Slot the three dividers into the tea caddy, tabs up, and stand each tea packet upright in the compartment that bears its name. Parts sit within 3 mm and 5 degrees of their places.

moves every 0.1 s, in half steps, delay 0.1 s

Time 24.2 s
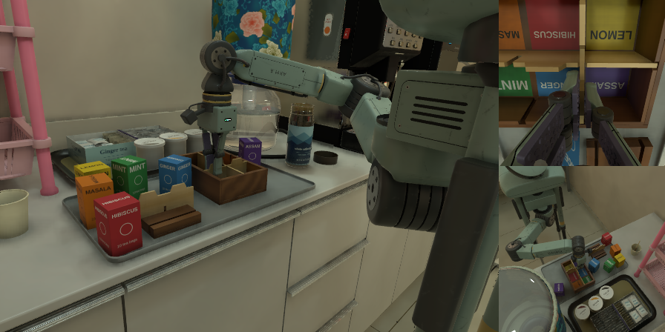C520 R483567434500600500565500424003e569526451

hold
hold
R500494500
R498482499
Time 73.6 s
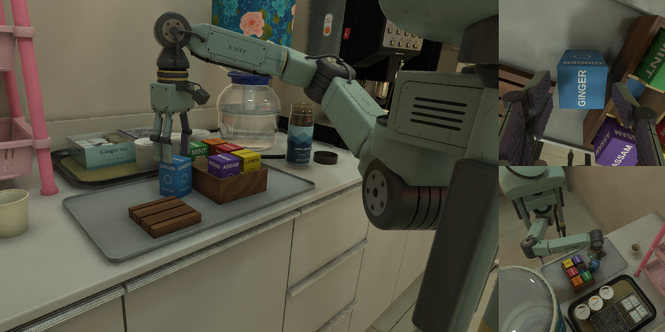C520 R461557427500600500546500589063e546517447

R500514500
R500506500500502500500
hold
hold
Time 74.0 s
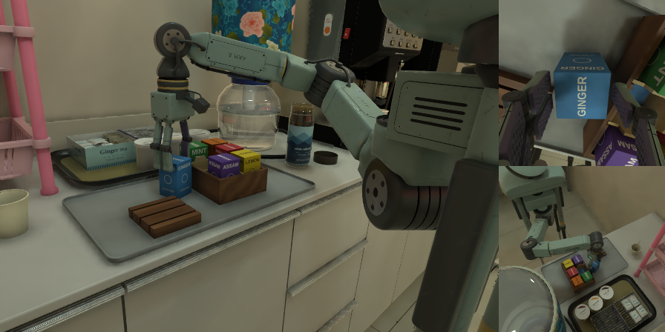C520 R460561427500600500547500588063e547518448

R500500500500500500486
hold
hold
hold
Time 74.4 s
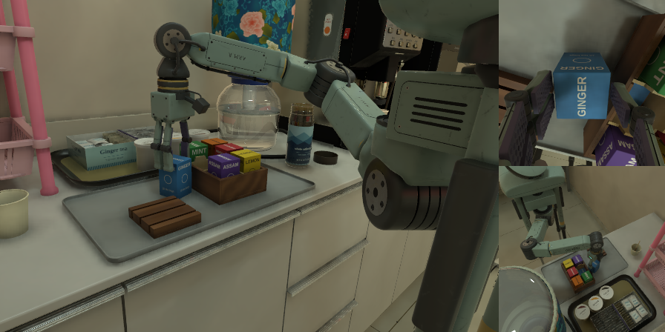C520 R461561427500600500547500588057e547518448

hold
hold
R500482500
R500456500
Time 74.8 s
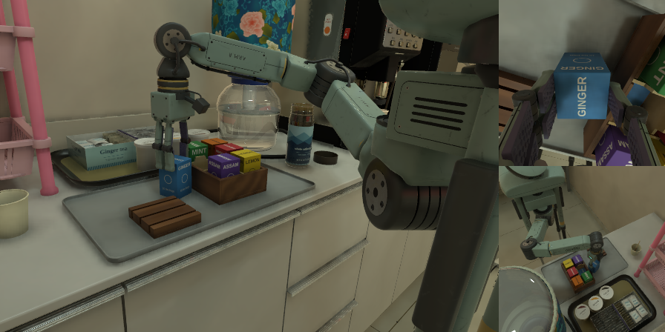C520 R461561427500600500547500588051e547518448

R500418500
R502396501
R513400509500508500500
R529420522500518500500
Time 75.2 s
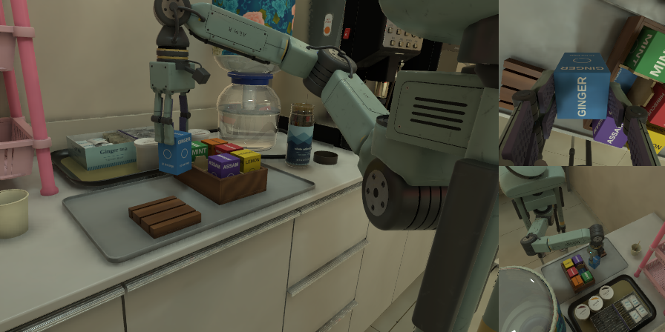C520 R461543428500600500547500588051e545512445

R556454543501536498500
R574482558501548498500e579482501
R568498553500544500500e577488501
R547500537500532500500
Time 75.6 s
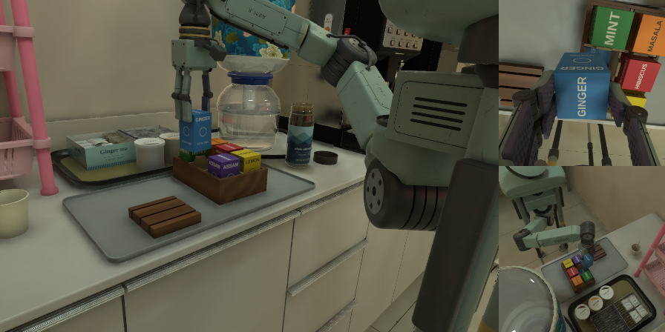C520 R473535437500600500569500572051e555506443

R522502517500516500500
hold
R502500501
R500500500501500498500
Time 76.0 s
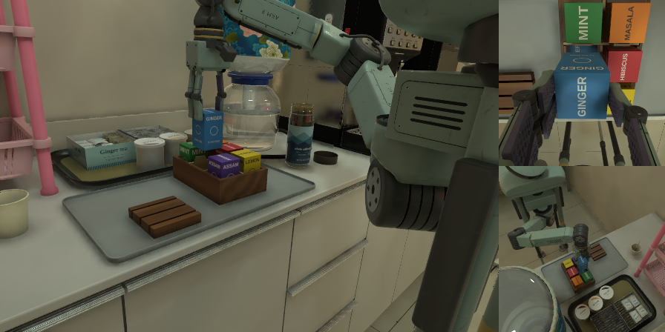C520 R477535440499600500576500565051e562505443

hold
hold
R500514500
R500530500
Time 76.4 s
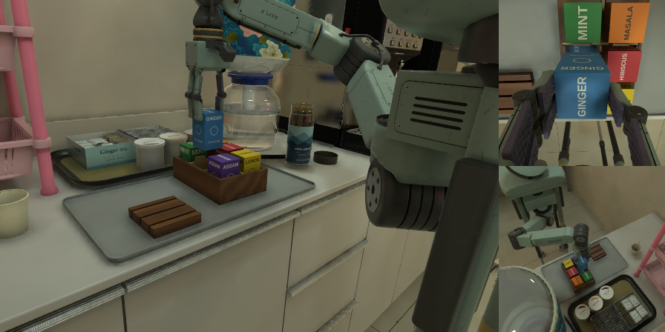C520 R477535440500600500576500565051e562505443

R500554500
R500568500
R500576500
R497572501
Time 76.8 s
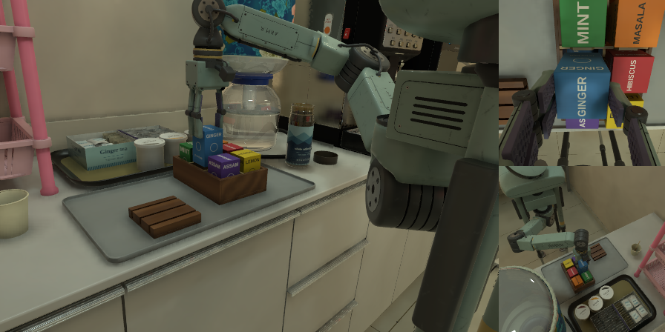C520 R477547440500600501576499565051e563510446

R497556501
R500538500
R502522501
R502512501
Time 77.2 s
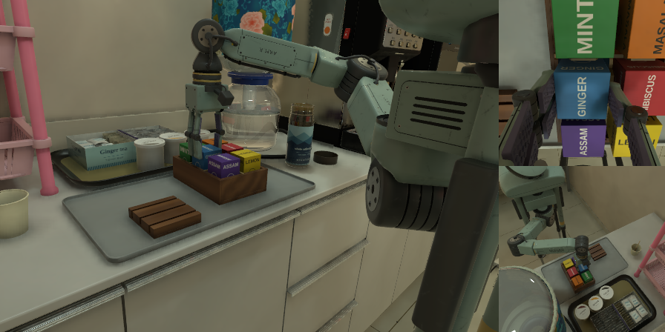C520 R477558440500600500576500565051e565515448

hold
hold
R498502499500500500503
hold
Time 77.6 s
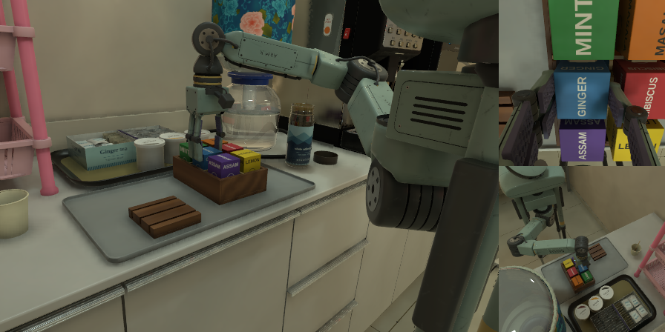C520 R477559440500600500576500565051e565516449

R500498500
R501486498
R501468498
R500440500
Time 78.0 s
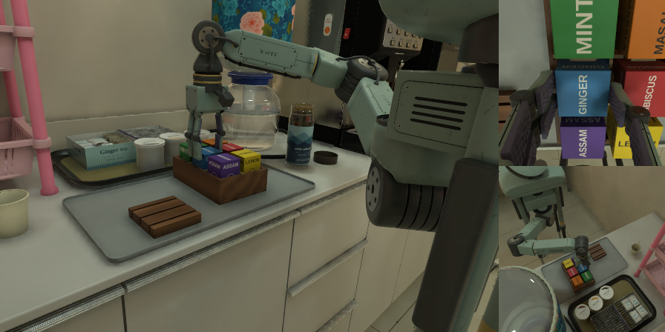C520 R477557440500600500576500565054e565516448

R504416501500500500540
R521412495500500500540e509458480
R537416491500500500540e526460479
R556442489
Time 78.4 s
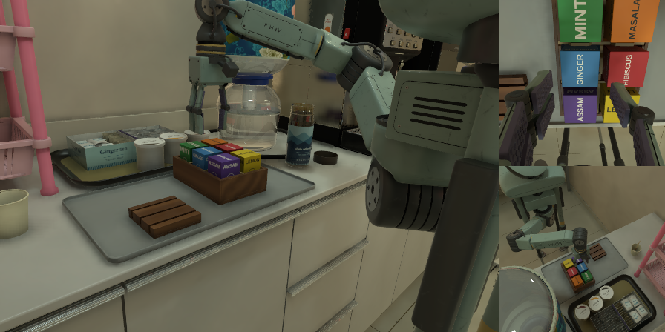C520 R480541439500600501576500565063e565509445

R564466488
R549488488
R526498494
R508502498
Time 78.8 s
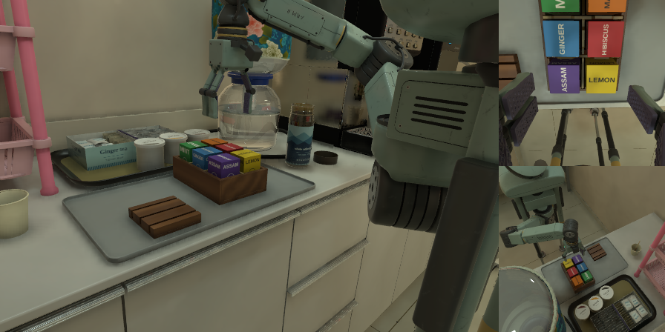C520 R490534437499600501576500565094e574506443

hold
R500500500
hold
hold
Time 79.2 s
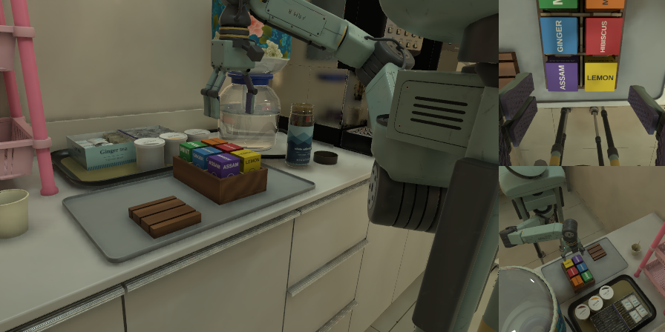C520 R491534437500600500576500565094e575506443

hold
hold
hold
hold
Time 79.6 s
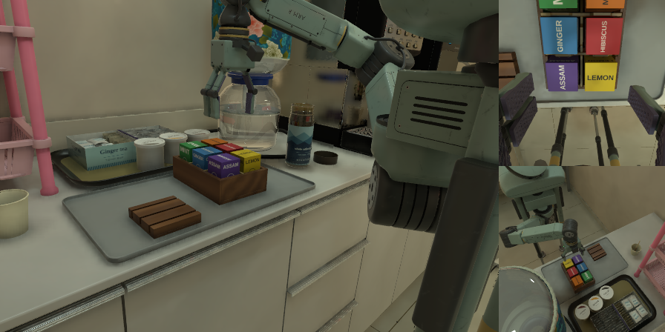C520 R491534437500600500576500565094e575506443

done
